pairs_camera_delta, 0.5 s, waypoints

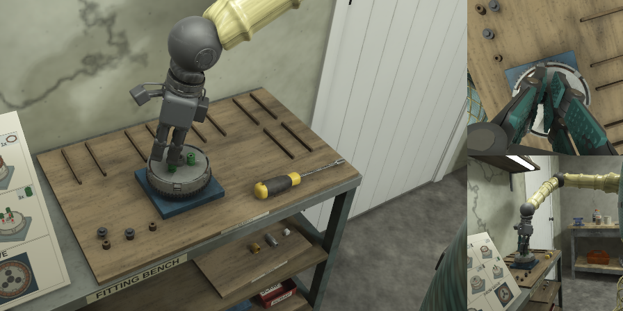R -126 -8 955, -28 73 63, 2 -65 76, 9. Base. Camera 747, 6 -76 -65

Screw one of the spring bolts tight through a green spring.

position x=+1 y=-1 z=+5 rotation rx=-1.6 ry=+18.5 rz=+15.9 grip=-9
